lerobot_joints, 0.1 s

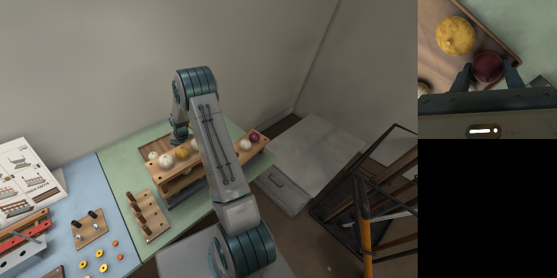R joints 3 49 3 99 -4 33 35, 592 -8 36, 0 0 -100, -54 -84 0, 52. Torso joints 560. Base. Camera -4 117 771, 62 -28 -73, -41 -91 0
{"j1.pos": 2.8, "j2.pos": 48.6, "j3.pos": 2.6, "j4.pos": 98.5, "j5.pos": -3.8, "j6.pos": 33.0, "j7.pos": 34.8, "grip.pos": 48, "t1.pos": 559.8, "forward.pos": 0.0, "left.pos": 0.0, "turn_left.pos": 0.0}

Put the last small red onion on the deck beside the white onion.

{"j1.pos": 3.5, "j2.pos": 45.4, "j3.pos": 2.8, "j4.pos": 98.9, "j5.pos": -3.6, "j6.pos": 35.8, "j7.pos": 34.1, "grip.pos": 39, "t1.pos": 559.9, "forward.pos": 0.0, "left.pos": 0.0, "turn_left.pos": 0.0}
